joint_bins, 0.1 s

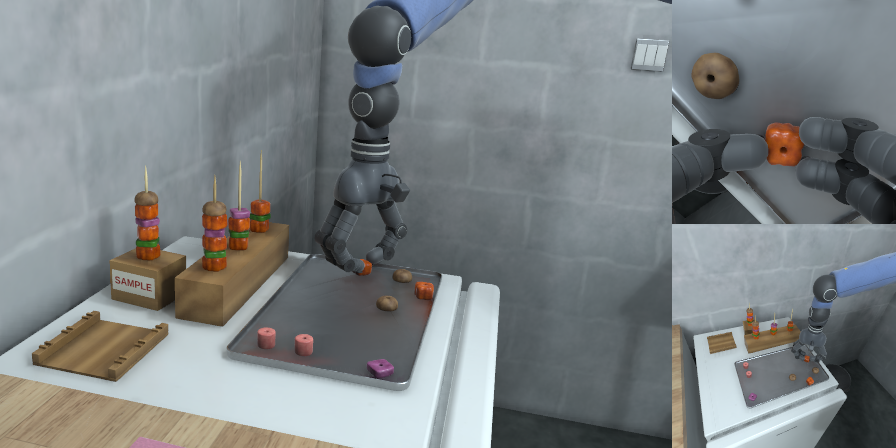R joints 107 48 -125 115 -65 1 113, 669 -308 23, 0 0 -100, 76 66 0, 19, tips 0 -22 158, 15 19 160, -15 19 160. Torso joints 712. Base. Camera 625 708 419, 8 -95 -31, -99 -11 6

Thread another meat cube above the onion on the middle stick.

132 128 129 129 125 132 129 8 128 128 128 128 128 128 128 128 128 128 128 128 128
